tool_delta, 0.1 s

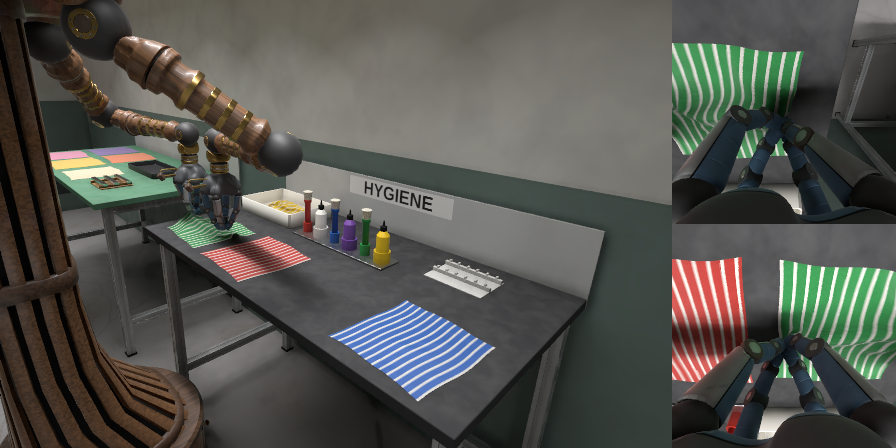R -374 471 1321, 0 100 0, 2 0 100, 0, tips 0 -10 180, 14 -2 182, 1 9 180, -13 1 182. L -523 473 1475, 0 100 0, -100 0 2, 0, tips 0 3 181, 15 0 172, 4 -11 174, -9 -6 183. Base. Camera 529, 1 33 94, 100 -2 0

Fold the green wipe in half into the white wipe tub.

R500500494500500500500t500506497i490501494m500493496r510500495 L501500494500500500500t500481489i493500496m496511493r531507481 B500500500
